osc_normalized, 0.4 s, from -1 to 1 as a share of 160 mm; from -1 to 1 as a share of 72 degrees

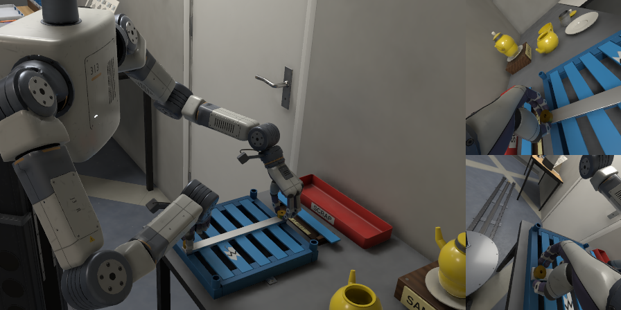R 310 55 821, 0 -1 -100, -28 96 -1, 34, tips 15 22 124, 24 71 125, 6 71 125, -10 40 66, -22 39 59. L 533 249 820, 0 0 -100, -81 59 0, 18, tips 13 -30 124, 24 -64 125, 5 -62 124, -10 -42 56, -22 -41 52. Base. Camera 569 -1025 1663, -13 88 -47, 98 17 5

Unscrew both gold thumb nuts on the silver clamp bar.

[0.001, 0.002, 0.001, -0.001, 0.002, -0.639, 0.28, 0.000, 0.000, 0.000, 0.000, 0.000, 0.000, 0.000, 0.000, 0.000, 0.000, 0.000, 0.000, 0.000, 0.000, 0.000, 0.004, 0.004, -0.001, -0.004, 0.003, 0.641, 0.92, 0.006, -0.001, 0.000, 0.000, 0.000, 0.000, 0.000, 0.000, 0.000, -0.002, -0.008, -0.006, -0.003, -0.008, -0.008, 0.000, 0.000, 0.000]
